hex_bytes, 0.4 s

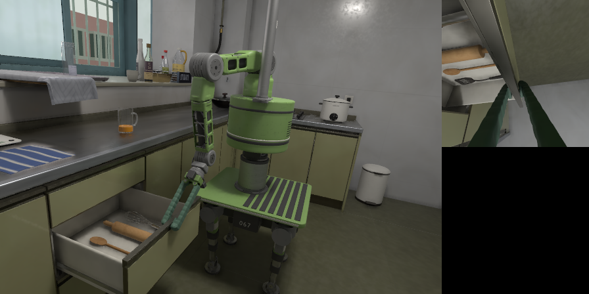R -147 571 877, -33 67 -66, 91 3 -42, 19. Camera 739, 2 27 96, 100 -8 0

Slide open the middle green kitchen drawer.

8069D37E57CA7EA7C0A3F
